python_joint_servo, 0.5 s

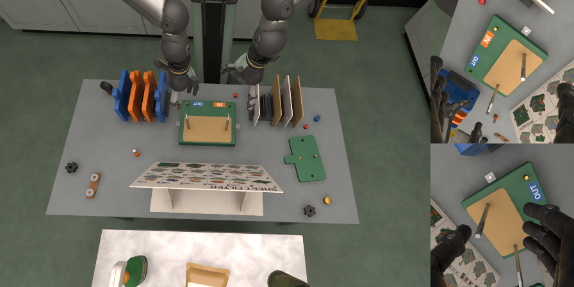R joints 101 18 -115 94 -68 9 10, 536 -77 200, 1 0 -100, -91 42 0, 60, tips 0 -46 145, 23 32 147, 0 32 146, -23 32 147. L joints 111 28 -120 98 -60 25 11, 532 109 263, -10 -18 -98, 85 49 -18, 126, tips 0 75 145, 23 -74 147, 0 -74 147, -23 -74 147. Torso joints 863. Base. Camera 987 32 906, -37 1 -93, -4 100 3
right.servo_j([1.766, 0.311, -2.005, 1.638, -1.182, 0.152, 0.176])
right.gripper.move(0.060)
right.move_thumb(0.000, -0.046, 0.145)
right.move_index(0.023, 0.032, 0.147)
right.move_middle(0.000, 0.032, 0.146)
right.move_ring(-0.023, 0.032, 0.147)
left.servo_j([1.941, 0.483, -2.088, 1.705, -1.048, 0.434, 0.199])
left.gripper.move(0.126)
left.move_thumb(0.000, 0.075, 0.145)
left.move_index(0.023, -0.074, 0.147)
left.move_middle(0.000, -0.074, 0.147)
left.move_ring(-0.023, -0.074, 0.147)
torso.move(0.863)
base.move(0.000, 0.000, 0.000)

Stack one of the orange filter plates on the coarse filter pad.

right.servo_j([1.734, 0.573, -1.961, 1.911, -1.242, 0.030, 0.690])
right.gripper.move(0.031)
right.move_thumb(0.000, -0.026, 0.145)
right.move_index(0.023, 0.022, 0.147)
right.move_middle(0.000, 0.022, 0.146)
right.move_ring(-0.023, 0.022, 0.147)
left.servo_j([1.973, 0.292, -2.131, 1.691, -1.091, 0.331, 0.069])
